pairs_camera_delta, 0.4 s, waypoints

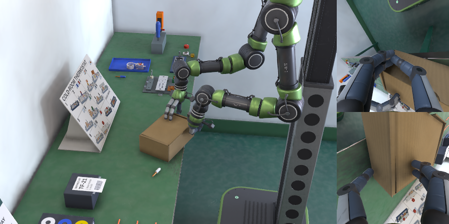R 18 31 2157, -29 95 -8, -33 -18 -93, 84, tips 0 -52 146, 12 48 146, -12 51 146. L 127 77 2087, 6 41 91, -55 77 -31, 0, tips 0 4 144, 12 -5 146, -12 -5 146. Base. Camera 2068, 0 -84 -54

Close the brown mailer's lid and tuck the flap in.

R: position x=+10 y=-51 z=-13 rotation rx=+0.5 ry=+0.0 rz=-0.2 grip=+1 thumb thumb_x=+0 thumb_y=+0 thumb_z=+0 index index_x=+0 index_y=+1 index_z=+0 middle middle_x=+0 middle_y=-1 middle_z=+0 | L: position x=-13 y=-4 z=+16 rotation rx=+0.1 ry=-2.0 rz=-0.9 grip=+1 thumb thumb_x=+0 thumb_y=-2 thumb_z=-1 index index_x=+0 index_y=+1 index_z=-1 middle middle_x=+0 middle_y=+2 middle_z=-1 | base forward=+0 left=+0 turn_left=+0.0
